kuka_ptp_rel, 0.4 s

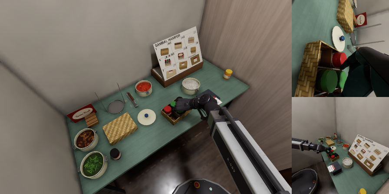R joints 44 76 40 46 -55 -120, 552 -343 95, 36 -38 -85, 72 70 -1, 36, tips 15 10 122, 15 85 123, 7 36 87, -9 31 78, -18 32 70. Torso joints 699. Base. Camera 320 120 847, 49 -40 -77, -72 -68 -11

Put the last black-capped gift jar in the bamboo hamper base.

PTP_REL {A1 -4.80, A2 4.30, A3 -16.0, A4 -9.58, A5 1.25, A6 23.21}
GRIP(39.9)
SET_thumb({thumb_x 0.0, thumb_y -1.0, thumb_z 0.0})
SET_index({index_x 0.0, index_y 1.2, index_z -0.1})
